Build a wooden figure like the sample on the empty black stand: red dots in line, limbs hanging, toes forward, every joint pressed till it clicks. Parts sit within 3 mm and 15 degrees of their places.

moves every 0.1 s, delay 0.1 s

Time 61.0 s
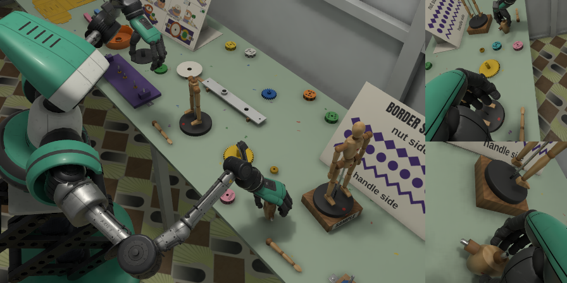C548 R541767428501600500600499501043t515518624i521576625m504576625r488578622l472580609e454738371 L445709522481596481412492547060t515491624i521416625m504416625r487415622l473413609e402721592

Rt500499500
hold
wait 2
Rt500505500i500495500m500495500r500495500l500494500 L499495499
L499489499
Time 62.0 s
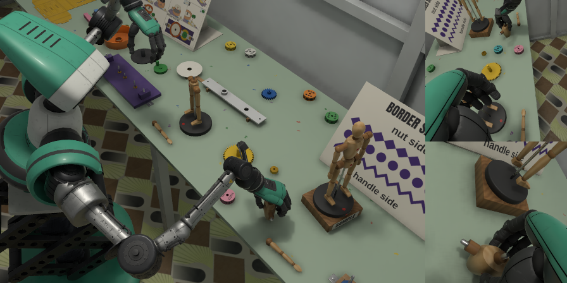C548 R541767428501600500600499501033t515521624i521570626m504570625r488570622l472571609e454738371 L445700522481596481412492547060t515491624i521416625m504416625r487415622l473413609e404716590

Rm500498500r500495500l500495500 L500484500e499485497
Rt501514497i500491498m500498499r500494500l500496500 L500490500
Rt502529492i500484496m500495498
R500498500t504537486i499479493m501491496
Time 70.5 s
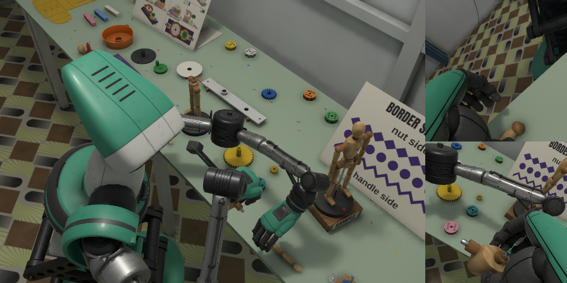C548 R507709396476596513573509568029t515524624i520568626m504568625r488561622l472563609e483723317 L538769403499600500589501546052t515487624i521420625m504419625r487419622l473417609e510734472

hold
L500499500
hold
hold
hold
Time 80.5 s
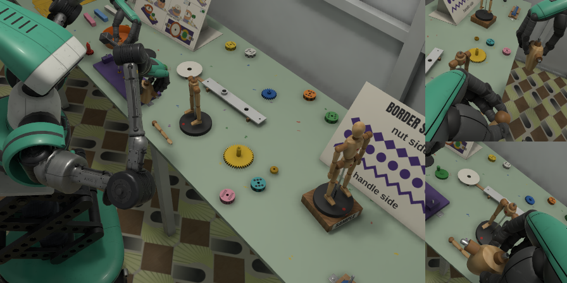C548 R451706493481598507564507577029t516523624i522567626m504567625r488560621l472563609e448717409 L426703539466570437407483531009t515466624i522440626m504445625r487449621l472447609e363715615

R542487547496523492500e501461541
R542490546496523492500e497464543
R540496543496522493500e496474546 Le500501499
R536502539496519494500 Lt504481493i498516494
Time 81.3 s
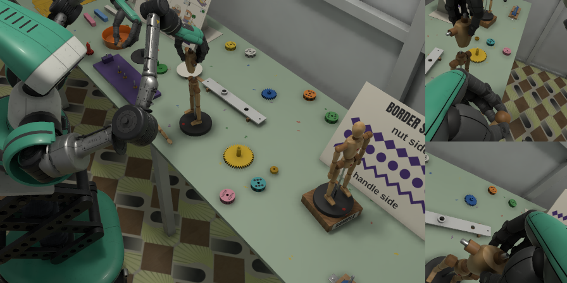C548 R482704525499600501595500531029t516523624i522567626m504567625r488560621l472563609e449699443 L426703539466570437407483531009t516467624i521439626m504445625r487449621l472447609e363715615

R500509500
R500504500
R500501500
hold
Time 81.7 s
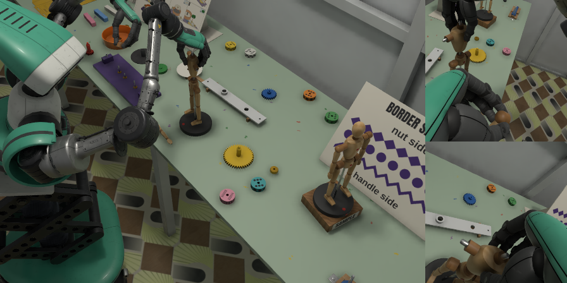C548 R483709526500600501595499530029t515523624i522567626m504567625r488560622l472563609e450701443 L426703539466570437407483531009t516467624i521439626m504445625r487449621l472447609e363715615

hold
R500501499
R501503499
R501504499
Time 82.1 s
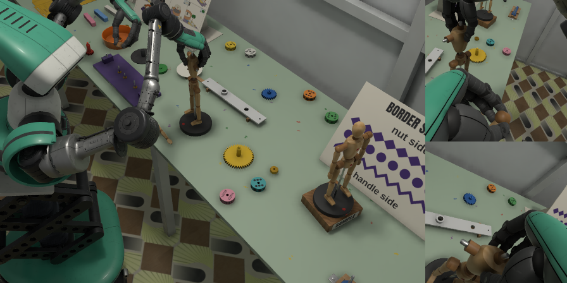C548 R483709526500600501595499530029t515523624i522567626m504567625r488560622l472563609e450701442 L426703539466570437407483531009t516467624i521439626m504445625r487449621l472447609e363715615

R500505499 Lt501481494m500503499
R499507500
R499508500
R499505500
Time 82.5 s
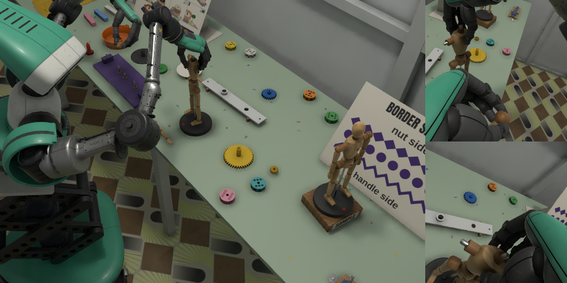C548 R483712526500600501595499530029t515523624i522567626m504567625r488560622l472563609e450702442 L426703539466570437407483531009t515467624i521439626m504445625r487449621l472447609e363715615

hold
hold
Rt504538486i498475491m501489496
R500500500t504539484i498474490m501488495
R500501500t504540484
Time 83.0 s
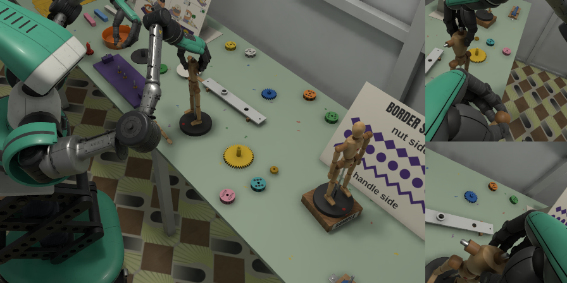C548 R483713526500600501595499530029t516523624i521568626m505567625r488560622l472563609e451703441 L426703539466570437407483531009t515467625i521439626m504445625r487449621l472447609e363715615

R500503500
R500506499
R500509499
R500512500499501500500
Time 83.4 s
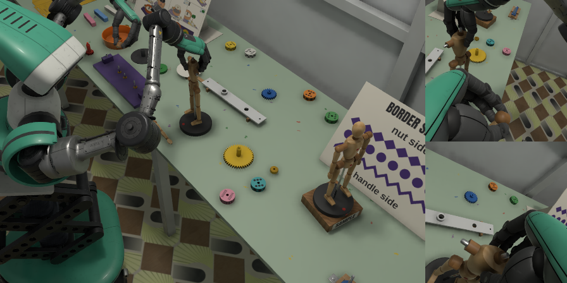C548 R483713526501600501595499530029t516524624i521568626m505567625r488560621l472563609e451704441 L426703539466570437407483531009t515467625i521439626m504445625r487449621l472447609e363715615

R500515500
R501516500t504541482i499476491m500489496r500497499
R501514500
R501510500e500500498
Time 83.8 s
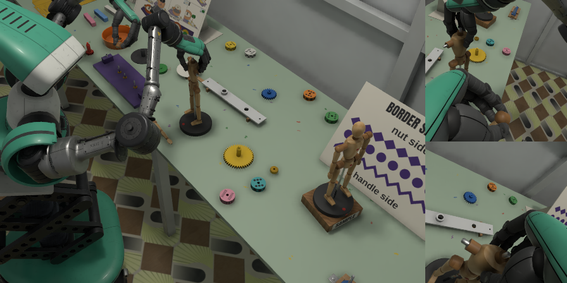C548 R483714526502600502595498530029t516524624i520568625m505568625r488560621l472563609e451704440 L426703539466570437407483531009t515467625i521439626m504445625r487449621l472447609e363715615

R501505499
R501500499
R501496499
R501495499 Lt504481493
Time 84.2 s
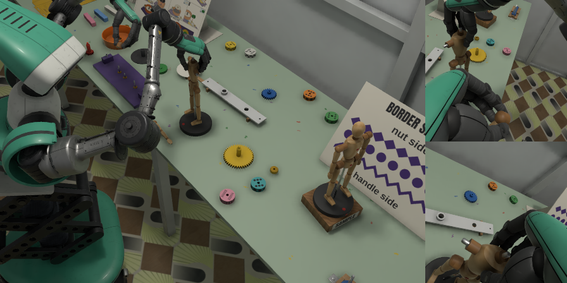C548 R483714526501600500595499530029t516524624i520568625m504568625r487561622l472563609e451703441 L426703539466570437407483531009t515467625i521439626m504445625r487449621l472447609e363715615

hold
hold
hold
Rt503531489i500481494m500491497r500498499
R499497499t501511498i500493499m500497499r500499500
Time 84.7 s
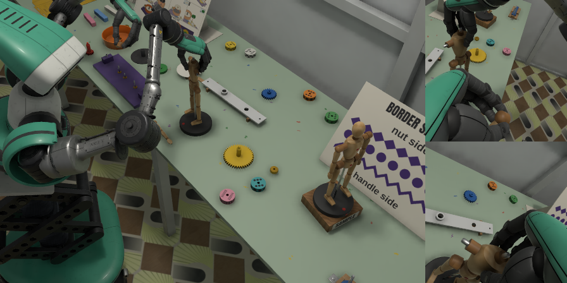C548 R484714526501600500596499530029t516524624i520568625m504568625r487561622l472563609e450703441 L426703539466570437407483531009t516466624i521439626m504445625r487449621l472447609e363715615

R499498499t500499500i500501500m500501500r500501500
R499499499i499501500r500502500l500502500
R500498499t500499500i499502500m500502500r500503500l500503500 Lt502481494
R500495499t500499500i500502500m500502500r500503500l500503500
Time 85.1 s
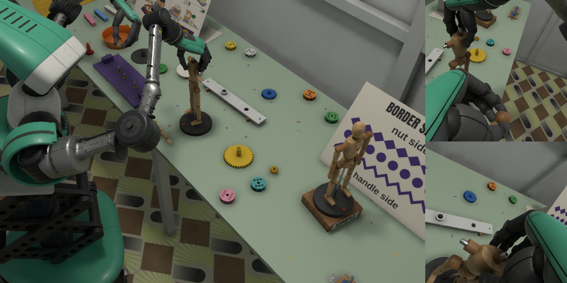C548 R483713526501600501596499529033t516522624i520571626m504570625r487562622l472564609e450703441 L426703539466570437407483531009t516466624i521439626m504445625r487449621l472447609e363715615

R500487500t500495500i500505500m500506500r500507500l500507500
R498477500t499490499i500510499m500511500r500511500l500513500
R493469500500498500500t499492500r500515500l501512500
R485466498500497500500t499496500i501504500m500504500l501509500
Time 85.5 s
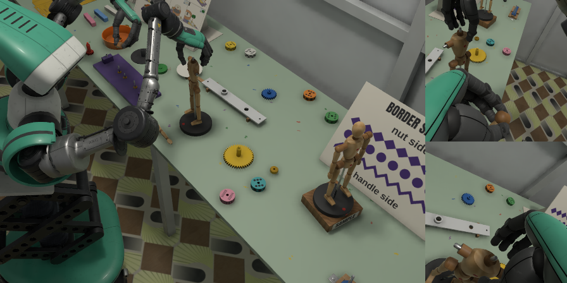C548 R483706525501600500595499530049t515514624i520578625m504579625r487572622l472575609e449700443 L426703539466570437407483531009t515467625i521439626m504445625r487449621l472447609e363715615

R474474493500495500500l500506500
R465485487500492500500t500501500e496489481
R462503476500490500500e499496464
R463519467500489500500e503509455
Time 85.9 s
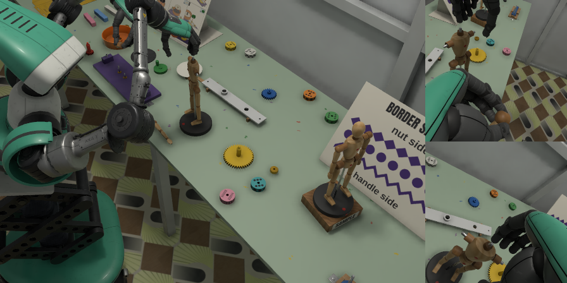C548 R471697522501600501592499539053t515513624i521581626m504580625r487580622l472583609e447695441 L426703539466570437407483531009t515467625i521439626m504445625r487449621l472447609e363715615

R470535464499489501500e506524453
R477545466499489501500e504529454
R480554476499489501500
R481557488500489501500
